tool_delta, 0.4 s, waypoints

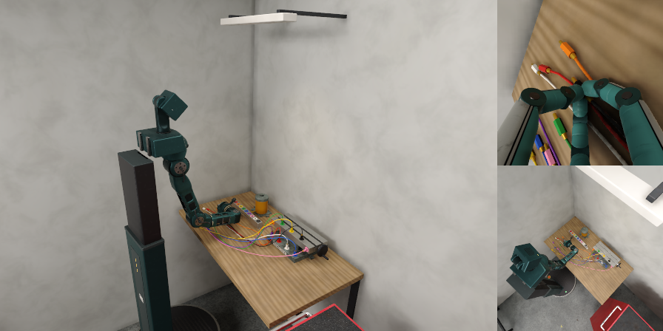R -178 1072 1808, -40 64 66, 33 77 -55, 1, tips 0 -4 148, 9 5 152, -10 6 151. Base. Camera 1940, 1 37 93, 100 -2 0

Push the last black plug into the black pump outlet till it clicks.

R501502502499500500517t500514491i472485479m526485481
